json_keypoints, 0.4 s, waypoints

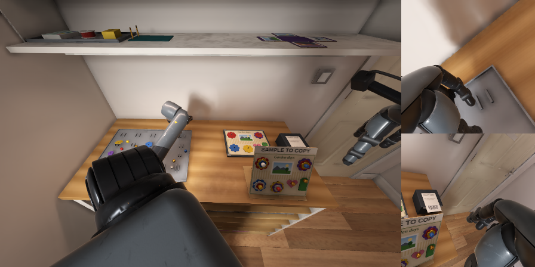R 505 13 389, 0 0 -100, 100 0 0, 96, tips 17 -13 122, 29 106 123, 6 107 125, -18 107 121. L 332 608 62, -15 -13 -98, -54 -82 19, 18, tips 17 -23 124, 26 -70 125, 6 -44 75, -13 -40 66. Base. Head 54 44. Camera 99 66 624, 42 58 -70, 81 -59 0
{"right": {"points": [505.6, 12.9, 509.4, 447.5, 12.9, 389.5, 563.5, 12.9, 389.4], "thumb": [16.8, -12.7, 121.9], "index": [29.1, 106.0, 123.5], "middle": [5.6, 107.0, 124.6], "ring": [-18.0, 106.8, 121.1]}, "left": {"points": [349.1, 623.7, 179.2, 321.4, 592.2, 65.2, 341.6, 623.0, 57.9], "thumb": [16.7, -22.9, 123.5], "index": [25.6, -70.1, 125.1], "middle": [5.6, -43.8, 75.0], "ring": [-13.1, -40.1, 66.3]}, "base": [0.0, 0.0, 0.000], "head": [0.940, 0.776]}

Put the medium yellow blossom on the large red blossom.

{"right": {"points": [505.3, 13.1, 509.5, 447.3, 13.0, 389.5, 563.3, 13.0, 389.6]}, "left": {"points": [226.0, 705.7, 177.7, 199.2, 666.6, 65.8, 210.3, 701.5, 57.3], "thumb": [16.6, -23.0, 123.5], "index": [26.0, -70.1, 125.1], "middle": [5.6, -43.6, 74.2], "ring": [-13.3, -40.7, 66.1]}, "base": [0.0, 0.1, 0.000]}
